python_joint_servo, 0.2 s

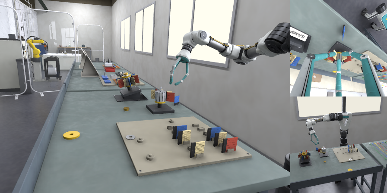R joints 130 114 -114 126 95 -77 -87, 423 -495 979, 44 31 -84, -24 95 22, 23, tips 0 -18 200, 15 9 200, -15 9 199. Torso joints 342. Base. Camera 809 557 1179, -20 -95 -25, -98 20 4
arm.servo_j([2.268, 1.997, -1.992, 2.194, 1.665, -1.338, -1.517])
arm.gripper.move(0.023)
arm.move_thumb(0.000, -0.018, 0.200)
arm.move_index(0.015, 0.009, 0.200)
arm.move_middle(-0.015, 0.009, 0.199)
torso.move(0.342)
base.move(0.000, 0.000, 0.000)

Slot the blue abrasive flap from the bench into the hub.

arm.servo_j([2.304, 2.240, -2.010, 2.192, 1.719, -1.288, -2.107])
